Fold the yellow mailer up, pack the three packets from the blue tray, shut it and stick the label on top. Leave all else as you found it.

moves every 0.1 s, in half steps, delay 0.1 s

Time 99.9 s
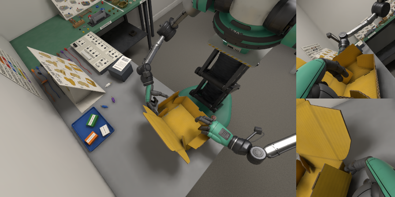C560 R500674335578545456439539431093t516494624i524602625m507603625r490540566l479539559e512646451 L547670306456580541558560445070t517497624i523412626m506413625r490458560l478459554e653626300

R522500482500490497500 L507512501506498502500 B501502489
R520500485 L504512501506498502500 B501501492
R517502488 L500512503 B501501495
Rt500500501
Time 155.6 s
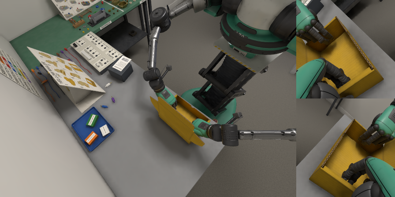C560 R508679339496600500569503428024t515527624i524566625m506567625r490540565l478539559e502616435 L543680302505600493568491427004t515464624i522445625m505445624r490459562l479460558e637626287

Li497520491l501500497
L497506495503500503500r500499497
L499506494508500506500r500499497l500500498
L502504494514500511500l500500498
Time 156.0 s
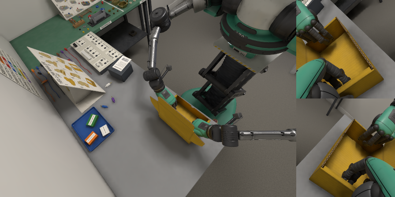C560 R508679339496600500569503428024t515527624i524566625m506567625r490540566l478539559e502616435 L543680302504600495568494427003t515464624i525446625m502446624r490458558l479460555e638627287

L502504494517500514500
L502504494515500513500t504465481i494520490r500499498l500499498
hold
L500504497503500503500
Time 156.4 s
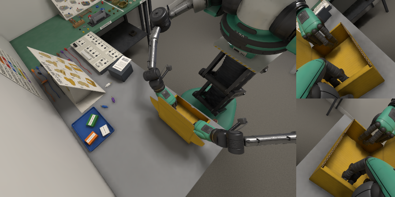C560 R508679339496600500569503427024t515527624i524566625m506567625r490540566l478539559e502616435 L543680302496600504568506427003t515463623i524445625m502445625r490457556l478460553e641627288

Lt504466482i495521489m503517490l500499498
hold
L498504499498498499500t503470485i496520491m502515492
L498506499495500493500t502474488i496518492m501513493l500499499
